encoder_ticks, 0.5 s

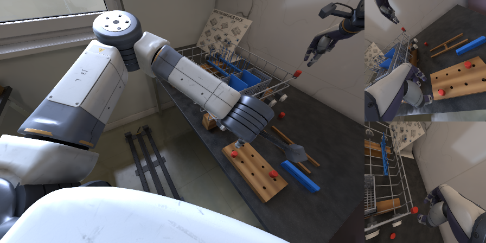R joints 95 27 -62 38 62 -77 6, 777 -340 256, -3 -4 -100, 100 -1 -3, 20, tips 15 23 125, 15 71 126, 6 43 74, -10 40 66, -21 39 60. L joints 105 7 -98 120 61 -75 91, 391 -118 130, 1 0 -100, -87 50 -1, 25, tips 15 -19 124, 15 -74 125, 6 -44 74, -10 -40 66, -22 -38 60. Torso joints 567. Base. Camera 122 21 512, 59 17 -79, 28 -96 0
3129,2358,1341,2476,2748,1175,2121,20,15,23,125,15,71,126,6,43,74,-10,40,66,-21,39,60,3241,2126,928,3415,2740,1199,3082,25,15,-19,124,15,-74,125,6,-44,74,-10,-40,66,-22,-38,60,567,0,0,2048

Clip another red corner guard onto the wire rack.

3128,2359,1341,2478,2748,1176,2122,20,15,23,125,15,71,126,6,44,74,-10,40,66,-22,39,60,3202,2102,886,3422,2680,1202,3128,25,15,-19,124,15,-74,125,6,-44,74,-10,-39,66,-21,-38,60,568,0,0,2048
